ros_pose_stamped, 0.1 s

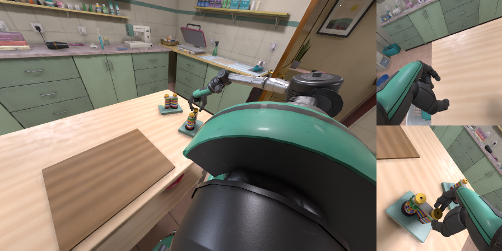R 319 -650 923, -1 0 -100, 97 24 -1, 27, tips 15 26 124, 24 69 125, 6 68 125, -10 41 57, -22 41 51. L 549 303 1001, 0 -26 -97, -100 0 0, 31, tips 15 -15 124, 15 -79 125, 6 -44 74, -10 -40 66, -21 -39 60. Base. Head -61 36. Camera 102 -76 1295, 31 -71 -63, -87 -49 12
right_pose: {position: {x: 0.3188, y: -0.6500, z: 0.9229}, orientation: {x: -0.614, y: -0.789, z: 0.001, w: 0.003}}
right_gripper: {position: 0.0272}
right_thumb: {thumb_x: 0.0146, thumb_y: 0.0264, thumb_z: 0.1239}
right_index: {index_x: 0.0242, index_y: 0.0691, index_z: 0.1255}
right_middle: {middle_x: 0.0059, middle_y: 0.0682, middle_z: 0.1249}
right_ring: {ring_x: -0.0098, ring_y: 0.0407, ring_z: 0.0567}
right_little: {little_x: -0.0217, little_y: 0.0412, little_z: 0.0512}
left_pose: {position: {x: 0.5492, y: 0.3029, z: 1.0008}, orientation: {x: 0.702, y: -0.701, z: 0.092, w: 0.091}}
left_gripper: {position: 0.0309}
left_thumb: {thumb_x: 0.0147, thumb_y: -0.0152, thumb_z: 0.1241}
left_index: {index_x: 0.0153, index_y: -0.0785, index_z: 0.1250}
left_middle: {middle_x: 0.0063, middle_y: -0.0435, middle_z: 0.0743}
left_ring: {ring_x: -0.0096, ring_y: -0.0404, ring_z: 0.0655}
left_little: {little_x: -0.0212, little_y: -0.0393, little_z: 0.0595}
base: {forward: 0.0000, left: 0.0000, turn_left: 0.000}
head: {pan: -1.063, tilt: 0.624}

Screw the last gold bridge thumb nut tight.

right_pose: {position: {x: 0.3202, y: -0.6505, z: 0.9225}, orientation: {x: -0.409, y: -0.912, z: 0.002, w: 0.003}}
right_gripper: {position: 0.0290}
right_thumb: {thumb_x: 0.0146, thumb_y: 0.0246, thumb_z: 0.1239}
right_index: {index_x: 0.0242, index_y: 0.0692, index_z: 0.1255}
right_middle: {middle_x: 0.0059, middle_y: 0.0691, middle_z: 0.1249}
right_ring: {ring_x: -0.0098, ring_y: 0.0400, ring_z: 0.0624}
right_little: {little_x: -0.0216, little_y: 0.0395, little_z: 0.0560}
left_pose: {position: {x: 0.5496, y: 0.3027, z: 1.0006}, orientation: {x: 0.702, y: -0.701, z: 0.092, w: 0.091}}
left_gripper: {position: 0.0312}
left_middle: {middle_x: 0.0063, middle_y: -0.0435, middle_z: 0.0744}
left_ring: {ring_x: -0.0096, ring_y: -0.0405, ring_z: 0.0656}
left_little: {little_x: -0.0212, little_y: -0.0395, little_z: 0.0593}
base: {forward: 0.0000, left: -0.0001, turn_left: 0.000}
head: {pan: -1.060, tilt: 0.623}
